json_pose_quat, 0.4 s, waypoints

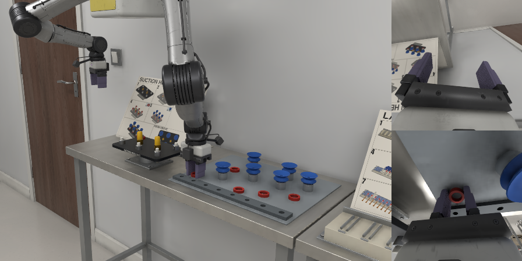R 140 -202 13, 0 0 -100, 30 -95 0, 29. L 24 475 231, 0 0 -100, 0 100 0, 94. Base. Camera -477 -1253 489, 49 83 -26, 86 -50 1
{"right": {"position": [0.140, -0.202, 0.013], "rotation": [0.001, 0.989, 0.150, 0.000], "gripper": 0.029}, "left": {"position": [0.024, 0.475, 0.231], "rotation": [0.000, 0.000, -1.000, 0.000], "gripper": 0.094}, "base": [0.000, 0.000, 0.000]}

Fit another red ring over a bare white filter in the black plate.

{"right": {"position": [0.132, -0.187, 0.082]}}
